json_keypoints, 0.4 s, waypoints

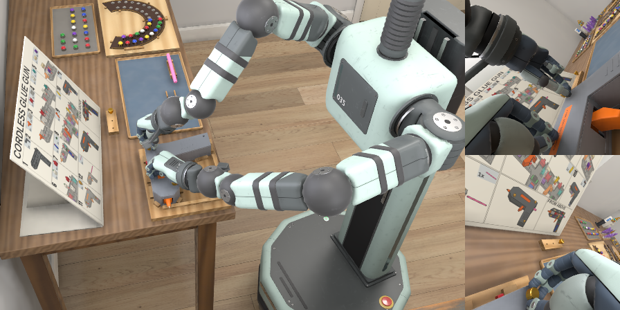R 559 -222 67, 1 1 -100, 30 -95 0, 5, tips 9 29 104, 20 48 105, 5 45 104, -8 35 47. L 567 -131 62, 25 -45 -86, -40 76 -51, 0, tips 11 -40 102, 18 -41 105, 3 -42 105, -11 -42 102. Base. Camera 834 740 1096, -32 -60 -73, -90 43 4
{"right": {"points": [558.2, -222.1, 186.8, 555.4, -209.7, 66.8, 562.8, -233.3, 66.7], "thumb": [8.9, 29.0, 103.8], "index": [19.7, 48.0, 104.6], "middle": [5.2, 44.6, 103.5], "ring": [-8.1, 35.5, 47.5]}, "left": {"points": [537.6, -76.6, 165.4, 563.3, -123.0, 57.3, 571.3, -138.2, 67.6], "thumb": [10.9, -40.4, 102.1], "index": [18.3, -41.0, 105.1], "middle": [3.2, -42.2, 105.1], "ring": [-10.5, -41.8, 101.7]}, "base": [0.0, 0.0, 0.000]}

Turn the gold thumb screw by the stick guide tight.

{"right": {"points": [561.2, -219.1, 186.4, 568.8, -209.8, 66.6, 557.8, -226.4, 66.3], "thumb": [16.7, 39.9, 100.9], "index": [18.8, 44.0, 103.5], "middle": [5.0, 43.0, 102.3], "ring": [-9.1, 36.6, 46.3]}, "left": {"points": [539.2, -76.4, 154.7, 563.3, -121.1, 45.5, 571.6, -136.7, 55.7], "thumb": [13.6, -41.4, 101.5], "index": [18.0, -36.2, 103.2], "middle": [3.0, -38.7, 104.3]}}
